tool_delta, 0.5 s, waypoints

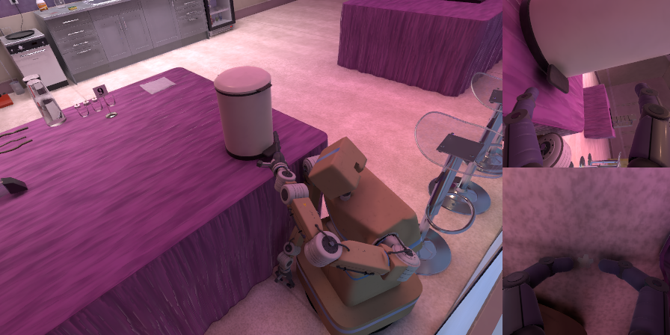R 48 1651 890, -3 100 -3, -73 0 69, 30, tips 0 -24 130, 0 23 130. L 22 762 1009, -14 12 98, 22 -97 15, 126, tips 0 75 146, 0 -74 147. Camera 1654, -6 64 76, 100 9 0

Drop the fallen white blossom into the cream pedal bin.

R500500506500501500501t500501500i500500500 L500500499500500500500
